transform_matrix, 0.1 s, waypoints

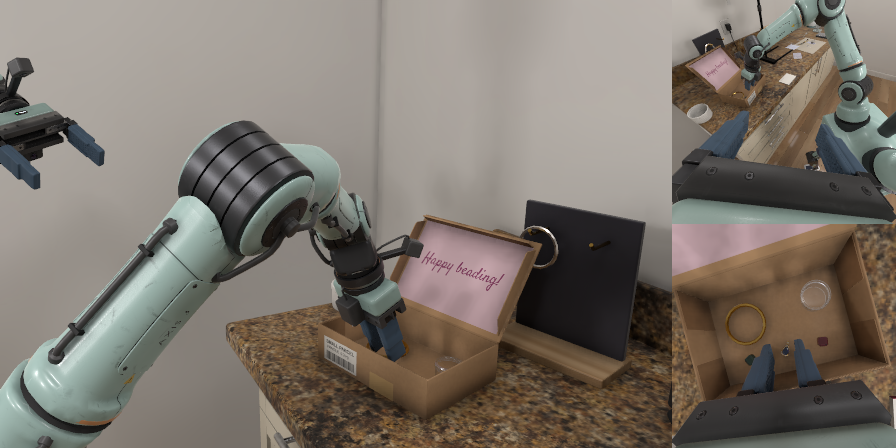R 416 -398 52, 31 -22 -93, -59 -81 0, 30. L 317 68 314, -18 -86 -47, -94 29 -18, 94. Camera -373 -581 467, 91 30 -27, 32 -95 0
right matrix: 0.749 -0.587 0.307 0.416 -0.543 -0.809 -0.223 -0.398 0.379 0.001 -0.925 0.052; gripper: 0.030
left matrix: -0.294 -0.939 -0.178 0.317 -0.411 0.292 -0.864 0.068 0.863 -0.181 -0.472 0.314; gripper: 0.094

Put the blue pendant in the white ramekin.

right matrix: 0.747 -0.589 0.310 0.417 -0.544 -0.808 -0.226 -0.398 0.383 0.001 -0.924 0.050
left matrix: -0.294 -0.939 -0.178 0.317 -0.411 0.292 -0.864 0.068 0.863 -0.181 -0.471 0.314
